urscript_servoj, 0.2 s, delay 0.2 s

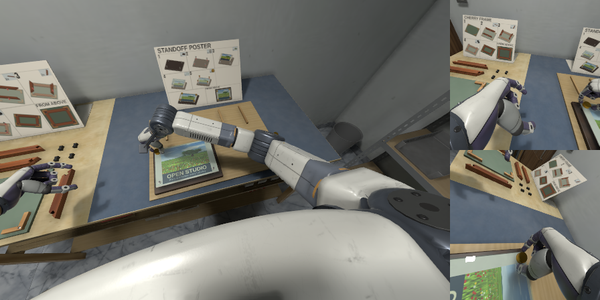R joints 54 1 -65 83 43 -68 12, 527 167 67, 0 0 -100, 55 83 0, 17, tips 13 24 125, 18 67 126, 6 45 70, -10 42 61, -21 41 56. L joints 29 111 -63 125 9 -5 136, 428 401 150, 28 -58 -77, -90 -44 0, 38, tips 11 -9 124, 21 -88 125, 5 -36 72, -9 -34 63, -20 -35 59. Torso joints 705. Base. Head -15 56. Camera 118 -18 585, 54 -14 -83, -26 -97 0
servoj([0.9469, 0.0215, -1.1408, 1.4456, 0.7424, -1.1898, 0.2167]) # right
rq_move(210) # right
set_thumb([0.013, 0.024, 0.125]) # right
set_index([0.018, 0.067, 0.126]) # right
set_middle([0.006, 0.045, 0.070]) # right
set_ring([-0.010, 0.042, 0.061]) # right
set_little([-0.021, 0.041, 0.056]) # right
servoj([0.5031, 1.9370, -1.1016, 2.1899, 0.1586, -0.0888, 2.3749]) # left
rq_move(155) # left
set_thumb([0.011, -0.009, 0.124]) # left
set_index([0.021, -0.088, 0.125]) # left
set_middle([0.005, -0.036, 0.072]) # left
set_ring([-0.009, -0.034, 0.063]) # left
set_little([-0.020, -0.035, 0.059]) # left
set_torso([0.705])
set_base([0.000, 0.000, 0.0000])
set_head([-0.2620, 0.9788])

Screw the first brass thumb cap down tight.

rq_move(254) # right
set_thumb([0.003, 0.037, 0.124]) # right
set_index([0.028, 0.055, 0.124]) # right
set_middle([0.006, 0.045, 0.069]) # right
rq_move(156) # left
set_index([0.022, -0.087, 0.125]) # left
set_ring([-0.009, -0.034, 0.064]) # left
set_base([0.000, 0.000, -0.0001])
